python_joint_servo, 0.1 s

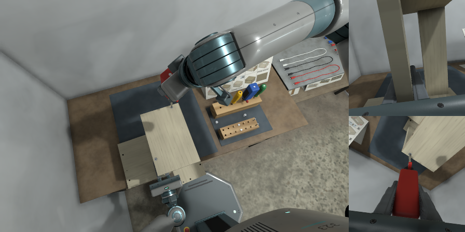R joints 105 9 -85 111 79 -85 76, 553 115 1347, 42 21 -88, -46 89 0, 42. L joints -2 46 -71 124 99 75 101, 423 221 1030, 100 1 0, 1 -100 0, 18. Torso joints 929. Base. Camera 292 183 1810, 33 -11 -94, -31 -95 0
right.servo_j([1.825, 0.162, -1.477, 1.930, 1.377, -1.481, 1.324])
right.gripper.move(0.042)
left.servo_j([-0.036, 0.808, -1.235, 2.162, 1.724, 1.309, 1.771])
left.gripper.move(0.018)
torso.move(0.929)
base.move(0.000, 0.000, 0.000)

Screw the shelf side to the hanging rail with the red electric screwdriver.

right.servo_j([1.818, 0.155, -1.497, 1.936, 1.345, -1.486, 1.376])
right.gripper.move(0.032)
left.servo_j([-0.037, 0.802, -1.231, 2.169, 1.740, 1.316, 1.754])
left.gripper.move(0.000)
